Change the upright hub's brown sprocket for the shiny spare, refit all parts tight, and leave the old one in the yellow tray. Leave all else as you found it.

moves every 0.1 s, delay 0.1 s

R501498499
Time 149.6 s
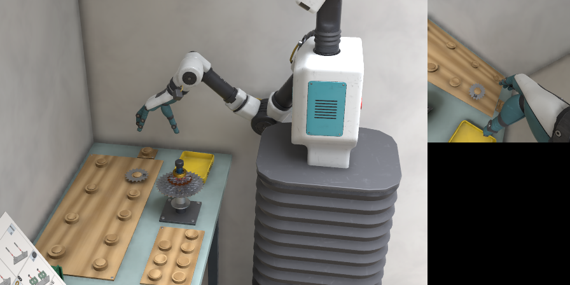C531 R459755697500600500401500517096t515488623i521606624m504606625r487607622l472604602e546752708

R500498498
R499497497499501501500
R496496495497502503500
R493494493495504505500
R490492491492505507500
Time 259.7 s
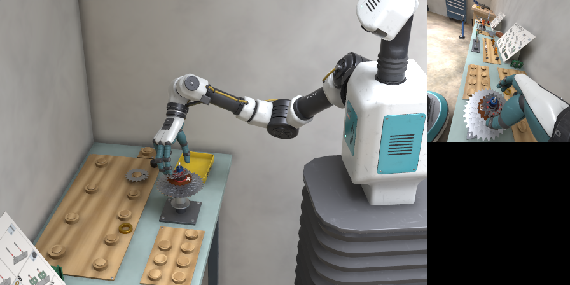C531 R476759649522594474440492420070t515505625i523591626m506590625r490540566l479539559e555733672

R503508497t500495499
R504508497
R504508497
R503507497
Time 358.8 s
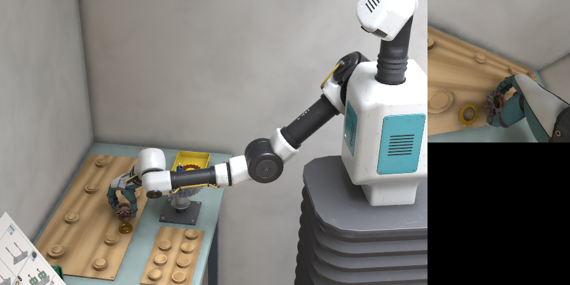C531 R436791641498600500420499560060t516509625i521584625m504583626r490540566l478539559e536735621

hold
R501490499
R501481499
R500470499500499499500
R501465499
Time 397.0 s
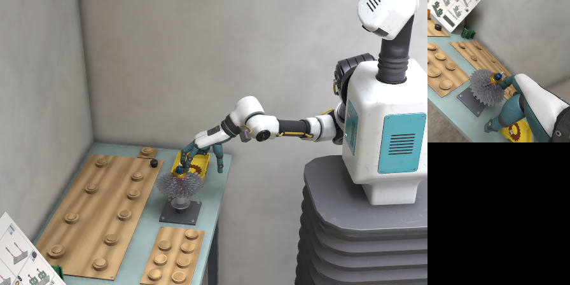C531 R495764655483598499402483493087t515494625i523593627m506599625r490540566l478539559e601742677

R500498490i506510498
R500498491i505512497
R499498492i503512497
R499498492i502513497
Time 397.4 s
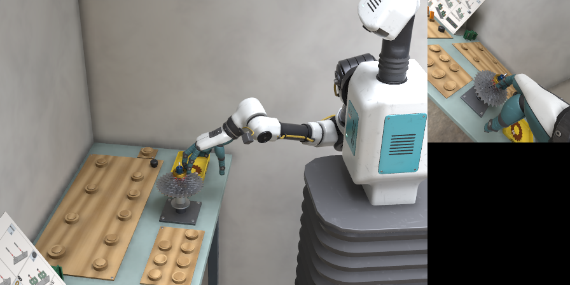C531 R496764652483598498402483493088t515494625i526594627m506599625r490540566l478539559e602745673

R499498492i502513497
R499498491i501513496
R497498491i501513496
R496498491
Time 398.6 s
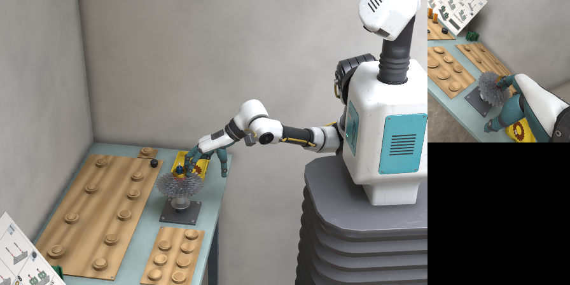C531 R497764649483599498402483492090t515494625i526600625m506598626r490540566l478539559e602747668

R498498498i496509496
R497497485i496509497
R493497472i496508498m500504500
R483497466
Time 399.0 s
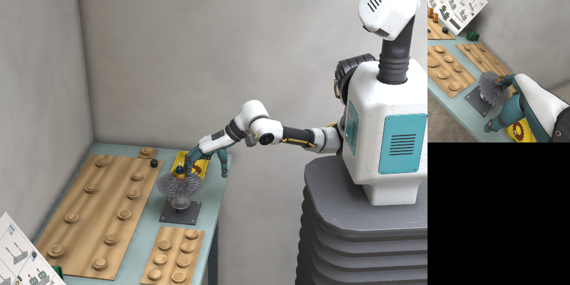C531 R497764647482598499402482492091t515494624i522603623m505597625r490540566l478539559e601753657

R474499473i501499501
R468499490i502492503m501507499
R470499507i502491503m500499500
R475499524m500497500
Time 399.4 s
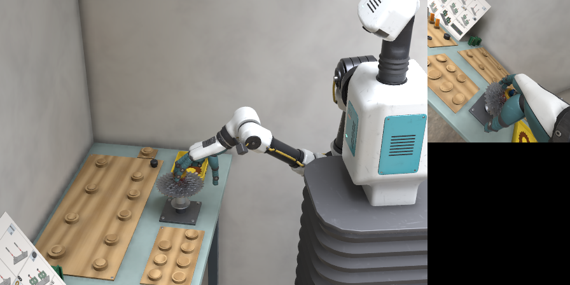C531 R489763638482598499402482492095t515494625i523605623m507603625r490540566l478539559e591758641

R482498531
R488498523500499500500
hold
R499499499
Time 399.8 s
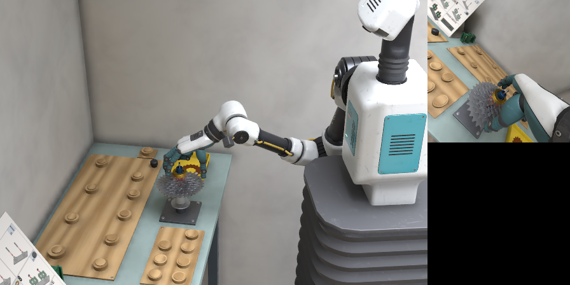C531 R482763648482598499402482492091t515494625i523599625m507600625r490540566l478539559e586753656

hold
hold
R499497499500496498500t500511500i500487500m499487500
R496496499501491496500
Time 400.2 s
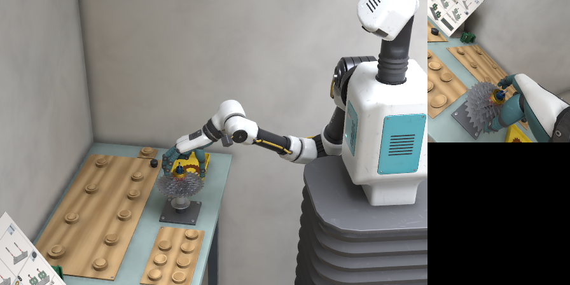C531 R481763648482598499402482491091t515494625i524599625m507600625r490540566l478539559e586753657

R492494498501486494500t500510499i500488500m500488500
R491494498502483492500t500509499i500489500m500489500
R491494498502480492500t500510500i500494500m500495500
R493494497502479494500t500505500i500495500m500495500
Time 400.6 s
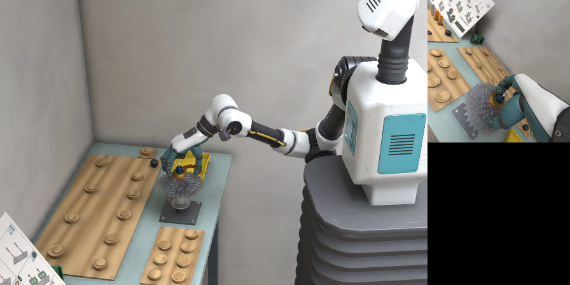C531 R479762648490599498403490476063t515507624i523584625m506585625r490540566l478539559e579750661

R496496498501479497500t500504500i500498500m500497500
R499497499500479499500t501503500i500497500m500498500
R501498500500478500500t501515498i500492499m500492498r500500498l501500499
R501498499500479500500t500505500i500497500m500497500r500500499l501500500
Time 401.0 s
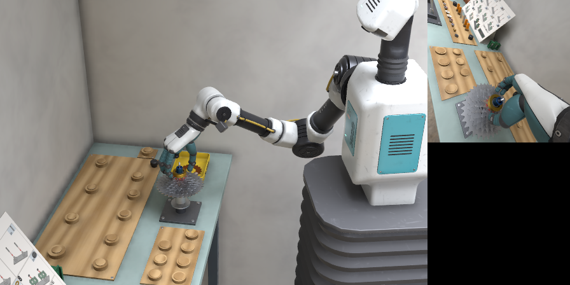C531 R478761648496600498414496450051t515514624i523579625m506580625r490540566l478539559e572745667

R501498499500482500500t500498500i500502500m500501500r500500501
R500498498499486500500t499493501m500504501r500500501
hold
R500499499500497500500t500498500
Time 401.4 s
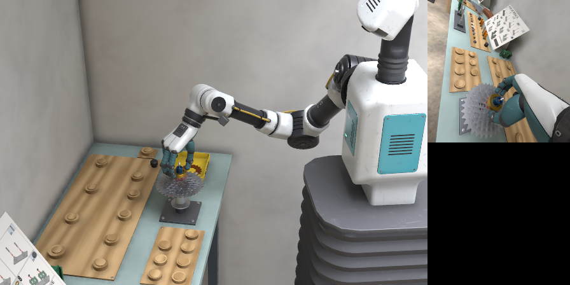C531 R478761648497600497429495429048t515515624i523578625m506579625r490540566l479539559e569741672

hold
hold
R501498499
Rt500505500i500495500m500495500
hold
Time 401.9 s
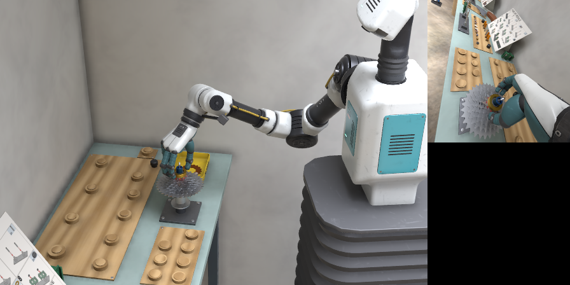C531 R478761648497600497430496429049t515514624i523579625m506579625r490540566l479539559e569741672

Rt500505500
Rt500504500i500496500m500496500
Rt500504500i500496500m500496500
Rt500504500i500496500m500496500
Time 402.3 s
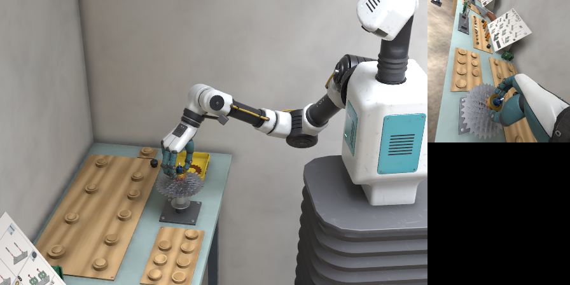C531 R478761648497600497430496429038t515520624i523573625m506573625r490540566l479539559e569741672

Rt500499500i500499500m500496500
Ri500501500m500498500
Rt501513497i499494499m500495498r500500499l500500499
R502499499t502528493i499487497m500489496r500500497l500500497
Rt502529492i499486497m500488496
Rt502525493i499488497r500500497
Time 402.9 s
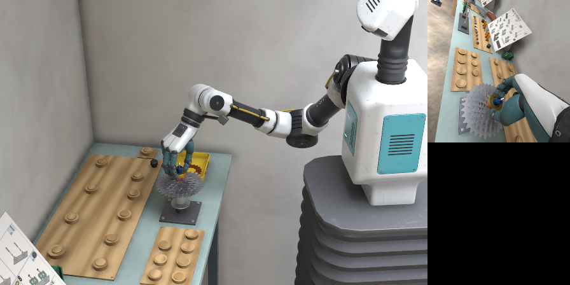C531 R478761648497600497430496429032t515523624i524571625m506570625r490540564l479540557e569741672

R501498498t503527492i498485496m499486495r500500497l501500498
Rt504530490i498484496m499484494l501501498
Rt504533488i498482495m499483494r500500497l500501498
Rt504535487i498482495r500500497l500500498
Rl500500498
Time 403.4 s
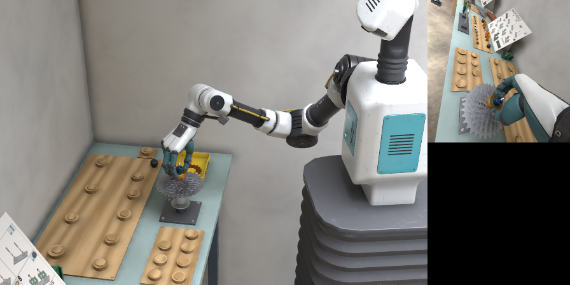C531 R478761648497600497430496429031t514523624i524570625m506569625r490540561l479540555e569741672

Rm500483493r500501497l500500498
hold
hold
R501498499500508500500t505535487r499501499l500501499
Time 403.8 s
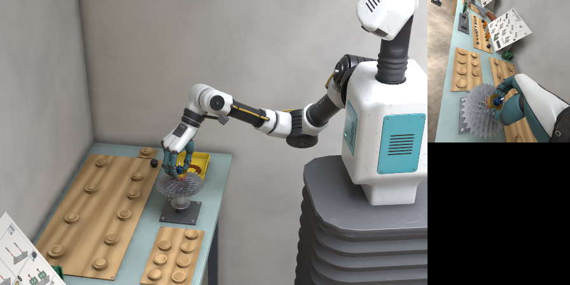C531 R478761648497600497430496429031t514524624i524570625m506569625r491541557l479540552e569741672

R501498499500516500500
R501498498500521501500
R501498499500522501500r500502499
R500498499500522500500
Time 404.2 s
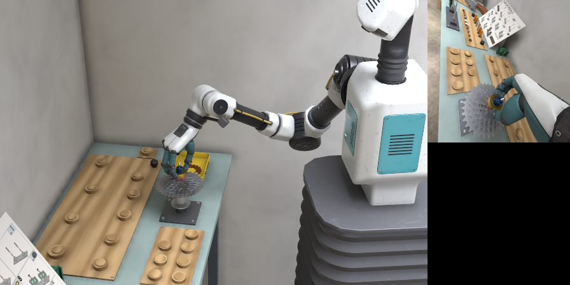C531 R478761648497600497420496441031t511524624i524569625m506569625r490541557l478541551e571743670

R500498499500522500500
R500498500500522500500t511535487
R500498500501521500500
R500498500501517500500t514535487
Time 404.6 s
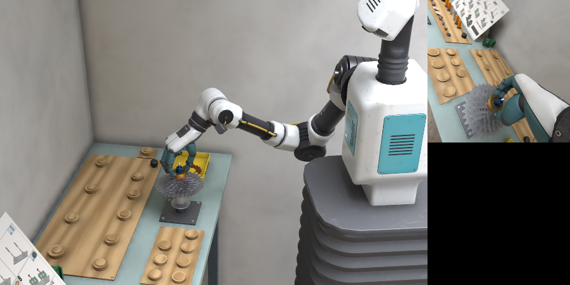C531 R478761647496600498406495465030t509524624i524569625m506570625r490543556l478541551e574748663

R500498500501512500500
R500498500500509500500
R501498500500508500500t515535486
R501498500500508500500
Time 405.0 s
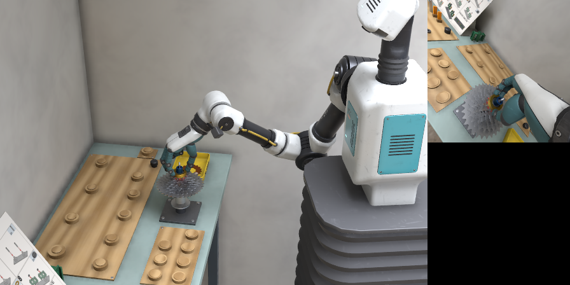C531 R478761647496600499402496482030t509524624i525569625m506570625r490543556l478541551e574751656

R501498500501508500500
R501498498500498500500
Rt516535486i496481494
hold
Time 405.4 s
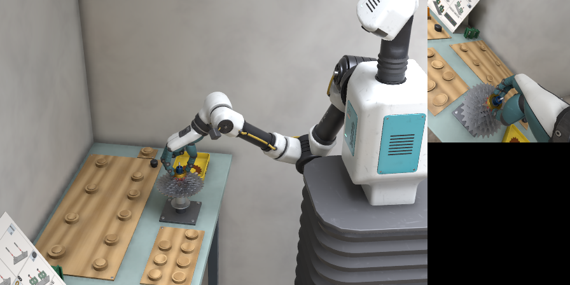C531 R478761648496600500401496488030t510525624i525570625m506569625r490543556l478541551e574752654

hold
hold
R501498498500500500500
hold
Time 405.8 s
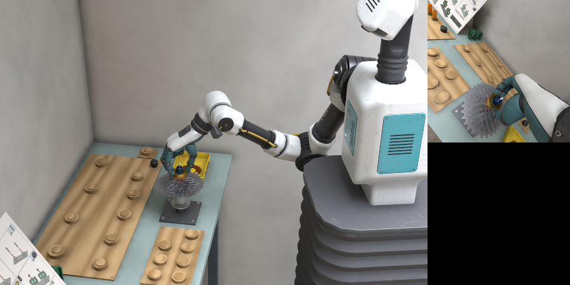C531 R478761648496600499401496484030t512524624i525570625m506569625r490543556l478541551e574751655

Rt516535485i496480493
hold
Rt510522494i497487497m500490497
Rt501504500i499498500m500498500
Rt500498500i500502500m500502500
Rt500497500i500504500m500503500
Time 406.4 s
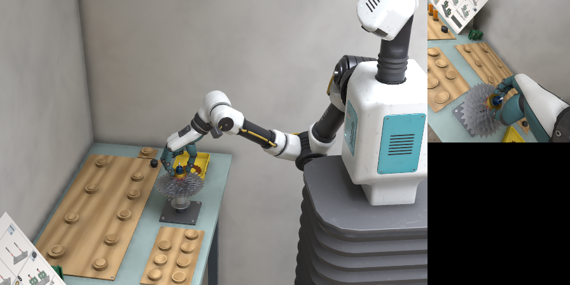C531 R478761648496600500402496483032t512523624i525571626m506570626r490543556l478541551e574751656

Rt502492500i500508500m500507500r500499501l500499501
Rt503489500i499510500m500511500r500499502l500499504
Rt503492500i499504500m501509500r500498506l500499503
Rt502498500m501503500r500499504l501499506
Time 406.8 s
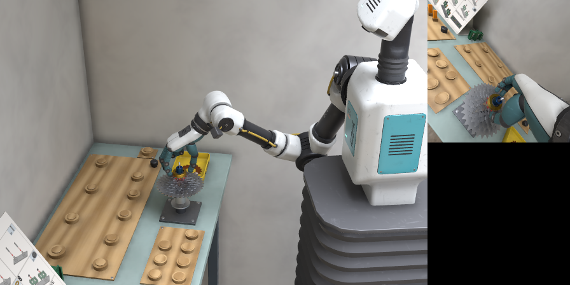C531 R478761648496600499401496484050t514514624i524580626m506579626r490542557l478540553e574751656

Rr500499507
Rm500498500r500499505l501499504
R500497499500502500500t500501500r500499503l500500502
R500494498500506500500t500501500r500500502l500500501
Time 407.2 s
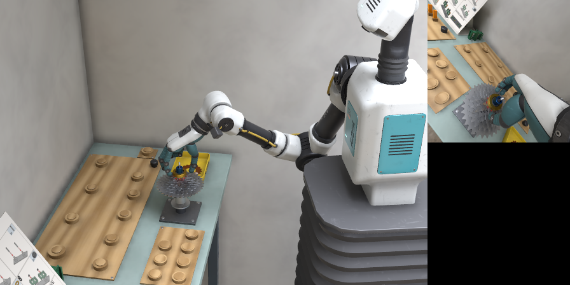C531 R478761648496600499401496484050t515514624i524579626m506579625r490540565l479539559e574751656

R500489497500511499500
R500484497500516499500
R500481497500518499500
R500481497500520498500
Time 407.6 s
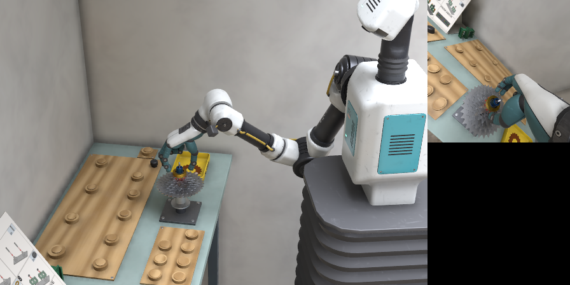C531 R478757647497600499400497499050t515515624i524579626m506579625r490540566l479539559e571752650

R500481498500521498500
R500481498500520498500
R501482498500519498500
R501484498500515499500
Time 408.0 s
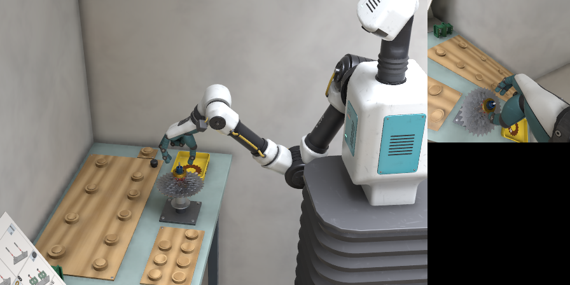C531 R478751647499600499403499526049t515515624i524579626m506579625r490540566l479539559e564753638

R501489499501511499500
hold
R501497499
R501498499500500500500
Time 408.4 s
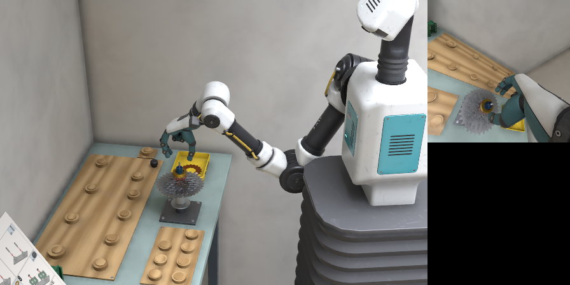C531 R478747647500600500408500538049t515515624i524579626m506579625r490540566l479539559e559751631

hold
hold
R497497510t500503500i500496500m500496500
R492497522t500505500i500495500m500495500
R486496538i500495500m500495500
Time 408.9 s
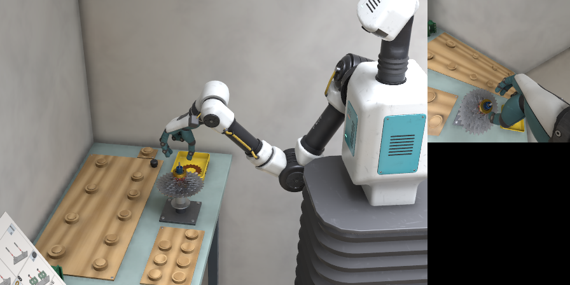C531 R476747650500600500408500538044t515517624i524576626m506576625r490540566l479539559e559750637

R484498546t500504500i500495500m500495500
R482503551t500504500
R481509550t501509499i499495499m500495499r500500499
R481516549t500502500i500499500m500499500r500499500
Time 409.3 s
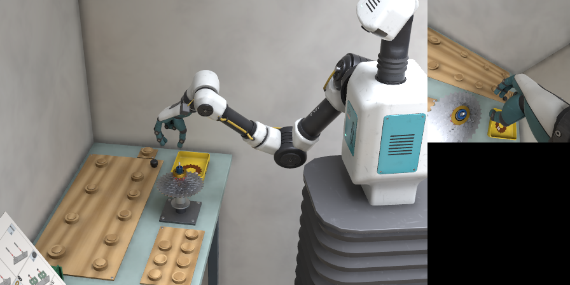C531 R470748667500600500407500538035t515521624i524571626m506571625r490540566l479539559e558746654

R481520547i500501500r500499500
R482524546r500500501
R482525546i500501500m500501500
R482526546
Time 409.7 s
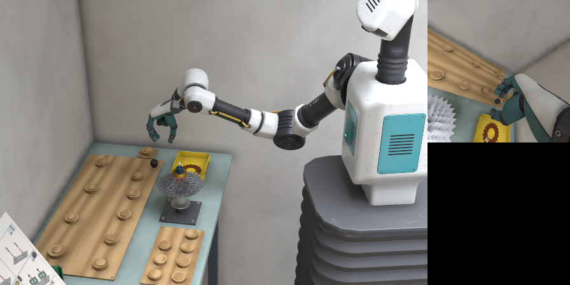C531 R463756685501600499408501538033t515523624i524571625m506571625r490540566l479539559e559739668

R481526546
R482530543
R484534539
R488542528r500500499
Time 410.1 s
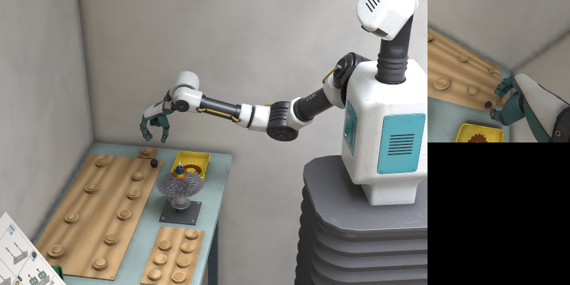C531 R456767703500600499408501538034t515522624i524571625m506571625r490540567l479539559e555734671

R493546516
R498543505
R500534500
R500518498
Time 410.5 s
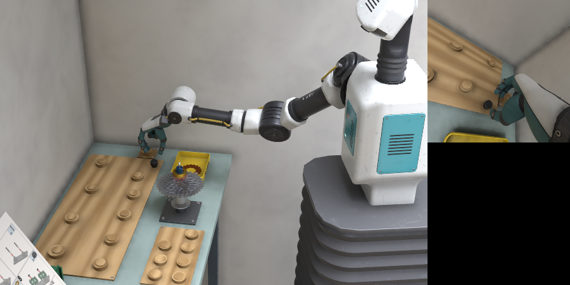C531 R453785710500600499408500538034t515522624i524571625m506571625r490540566l479539559e549732667

R501507497
hold
hold
hold
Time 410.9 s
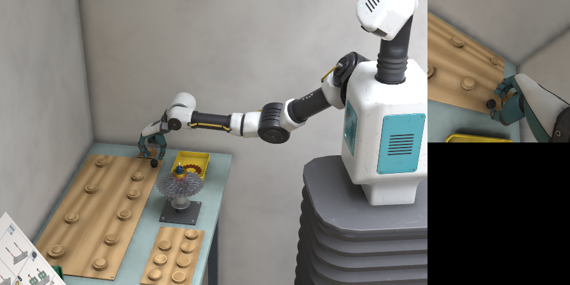C531 R453787709500600500408500538034t515522624i524571625m506571625r490540566l479539559e548733666

hold
R501506499
R501513499
R501518499
R501516498
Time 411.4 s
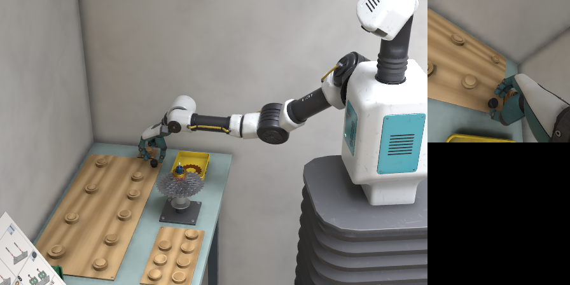C531 R453791709500600500407500538034t515522624i524571625m506571625r490540566l479539559e548733666

R501509499
R501502499
hold
hold
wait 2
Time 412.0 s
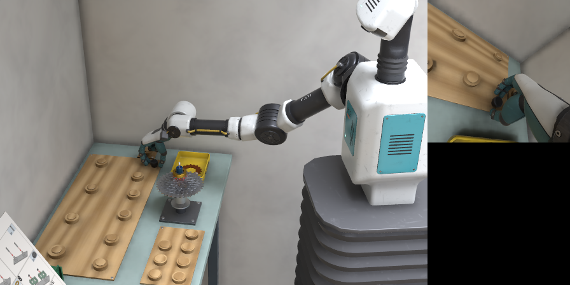C531 R453795709500600500408500538034t515522624i524571625m506571625r490540566l479539559e546732664

R502498499
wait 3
Rt500505500i500495500m500495500
hold
R502497500i500495500m500495500
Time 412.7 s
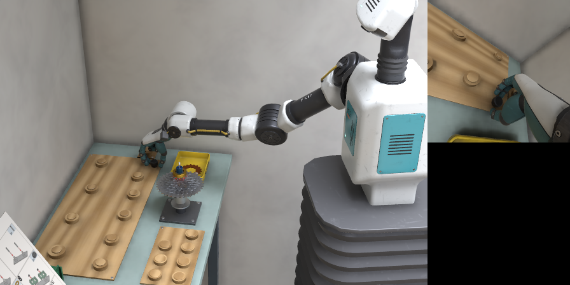C531 R453795709500600500408500538030t515524624i524569625m506569625r490540566l479539559e546733664

Rt500504500i500495500m500495500
Rt500504500i500495500m500495500
Rt500504500i500495500m500495500
Rt500499500i500499500m500495500
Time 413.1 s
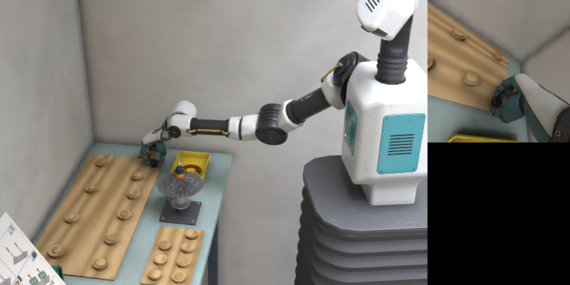C531 R453795710500600500408500538020t515528625i524564626m506563625r490540566l479539559e546733664

Rt500504499i499498499m500498499
Rt501513496i499494498m500496497r500500498l500500499
Rt502521493i499491497m500493496r500500497l501500497
Rt501516495i499493498m500494497
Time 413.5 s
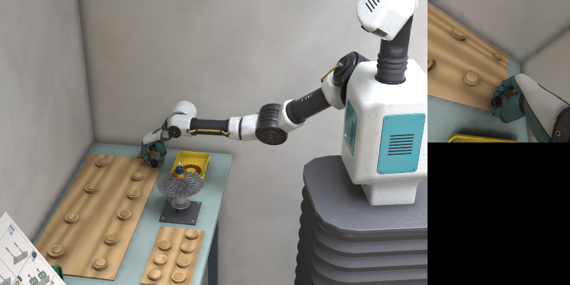C531 R453795710500600500408500538018t515529624i524563625m506562625r490540565l478539559e546733664

Rt501514496i499492498r500500497
Rr500500497l501500498
Rl500500498
Rr500500497l500500498
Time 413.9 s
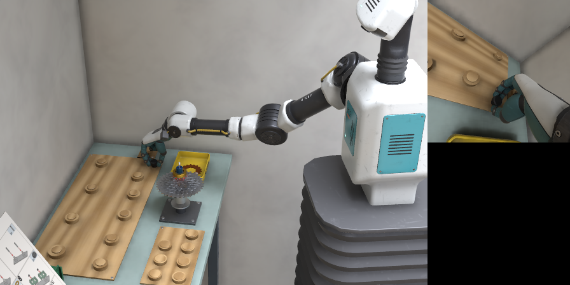C531 R453795710500600500408500538017t515530624i524562626m507562625r490540561l479539555e546733664

Rl500500498
Rt501514496r500501497l500501498
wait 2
Rt502516495i498491497m499493497r499501499l500501498
Rr499501499
hold
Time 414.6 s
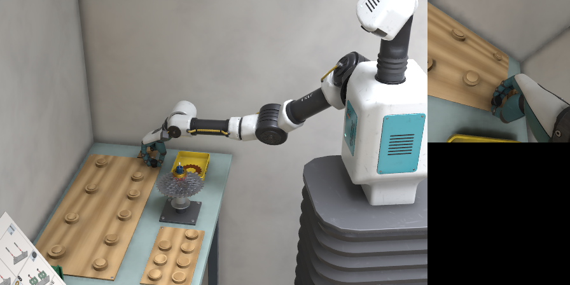C531 R453795710500600500408500538017t515530624i524562625m506562625r490541557l479541552e546733664

Rr500501499
hold
Rt502517495m500492497r500502499l500501500
Ri498490497
Rt502518494
hold
R501493499t502519494
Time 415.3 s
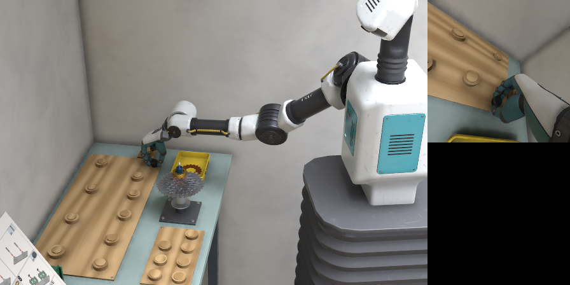C531 R453795710500600500408500538016t515530624i524562625m506561625r490543556l478542551e546733664

R501484499i498489496
R501471499m500491497
R501458499t502520493
R502447497500499500500
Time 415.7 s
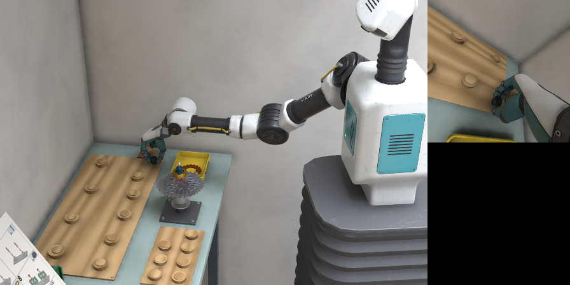C531 R453788710500600500408500538016t515530624i524562625m506561625r490543556l478542551e549733667

R503439496500498500500
R504439490500494500500
R508445483500487500500
R510456476500482499500
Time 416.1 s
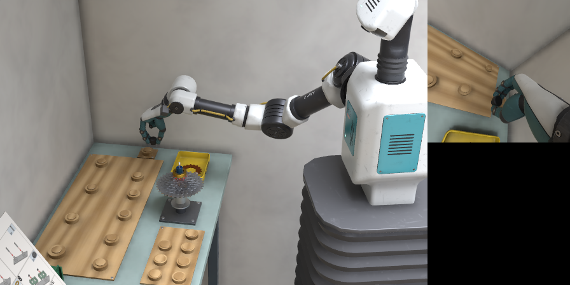C531 R454767707499600500406499534016t515531624i524562625m506561625r490543556l478542551e553731673

R512466473500479499500
R512476472500478500500
R512482472499478500500
R512485472499478500500
